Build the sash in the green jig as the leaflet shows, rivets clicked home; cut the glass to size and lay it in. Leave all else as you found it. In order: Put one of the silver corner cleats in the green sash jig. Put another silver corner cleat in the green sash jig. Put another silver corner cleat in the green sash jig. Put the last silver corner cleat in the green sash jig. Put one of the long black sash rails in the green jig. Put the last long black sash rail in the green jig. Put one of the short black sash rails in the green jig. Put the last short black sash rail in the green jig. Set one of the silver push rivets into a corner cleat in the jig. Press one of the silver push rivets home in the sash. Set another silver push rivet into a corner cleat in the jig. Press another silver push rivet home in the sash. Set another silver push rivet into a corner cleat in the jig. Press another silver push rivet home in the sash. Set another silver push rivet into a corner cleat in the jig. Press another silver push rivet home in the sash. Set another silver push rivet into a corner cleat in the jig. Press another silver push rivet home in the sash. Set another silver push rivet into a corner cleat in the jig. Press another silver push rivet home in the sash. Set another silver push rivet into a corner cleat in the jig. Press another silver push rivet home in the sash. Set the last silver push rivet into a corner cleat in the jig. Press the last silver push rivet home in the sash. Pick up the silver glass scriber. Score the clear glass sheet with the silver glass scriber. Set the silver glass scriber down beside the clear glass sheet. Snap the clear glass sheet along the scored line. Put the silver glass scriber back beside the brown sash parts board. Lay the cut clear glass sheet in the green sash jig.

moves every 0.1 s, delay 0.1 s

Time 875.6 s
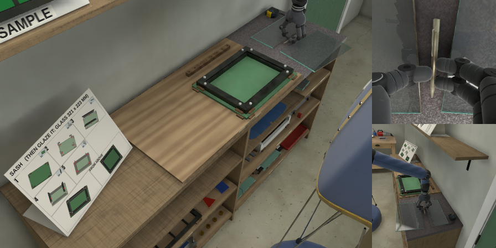C546 R641770666500600500564500423002t500486658i515511660m485511660e708639592

R493476490500511500500t500505498i500495498
R495484494500507500500t500505497m500496498
R498493496t500506497i500494497
R500497498
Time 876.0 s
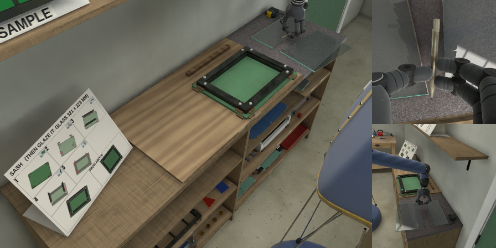C546 R638760663500600501551501414002t500486659i515511660m485511660e712637591

Rt500507496i500493497m500495498
hold
R499497497500502500500t500508495i500492496m500494497
R494498493499510500500
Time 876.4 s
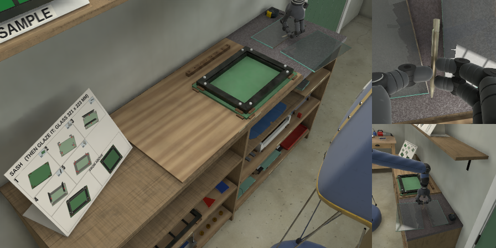C546 R638760663500600500551500414002t500486659i515511661m485511660e712637591

R488498488499519501500
R483499483499526501500
R481499479498530501500
R479498479497532502500e492499503
